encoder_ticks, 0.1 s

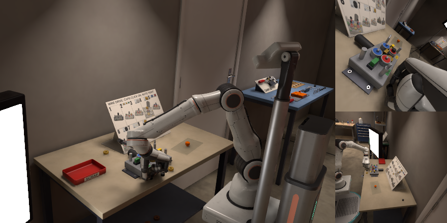R joints -46 18 104 -58 105 110, 440 238 6, 0 0 -100, 0 -100 0, 2, tips 24 49 155, 26 82 157, 9 62 97, -14 58 86, -30 57 78. Torso joints 355. Base. Camera -326 1218 794, 55 -77 -34, -80 -60 6
1527,2251,3230,1390,3244,3304,2,24,49,155,26,82,157,9,62,97,-14,58,86,-30,57,78,355,0,0,2048

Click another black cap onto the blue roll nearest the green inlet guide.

1527,2244,3226,1384,3257,3293,0,25,54,153,27,75,154,9,62,93,-14,59,82,-30,58,75,355,0,0,2048
